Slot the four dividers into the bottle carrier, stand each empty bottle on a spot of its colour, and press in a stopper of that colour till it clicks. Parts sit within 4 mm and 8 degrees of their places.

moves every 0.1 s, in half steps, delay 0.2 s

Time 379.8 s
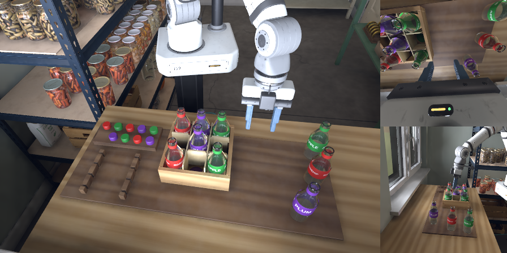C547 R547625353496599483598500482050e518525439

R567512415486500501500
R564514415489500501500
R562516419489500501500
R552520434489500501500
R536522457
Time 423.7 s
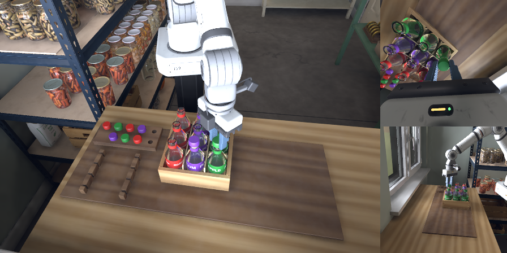C547 R515635356500600500557500418028e503526434

hold
hold
R499516502502500501500
R499508502
R499506502
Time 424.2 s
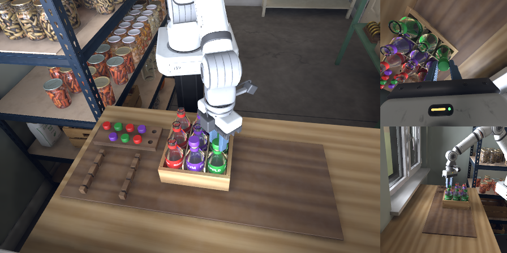C547 R515635356500600499557500418028e503526433

hold
hold
R500500500500500500500
hold
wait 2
R500500500500500500520
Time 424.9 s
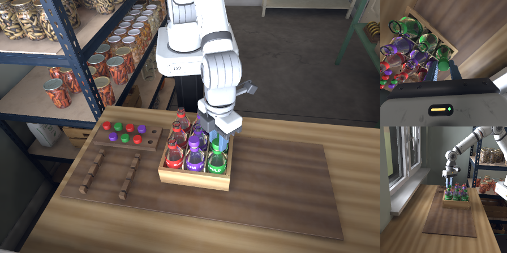C547 R515635356500600500557500418028e503526434

hold
hold
hold
hold
hold
R500496500
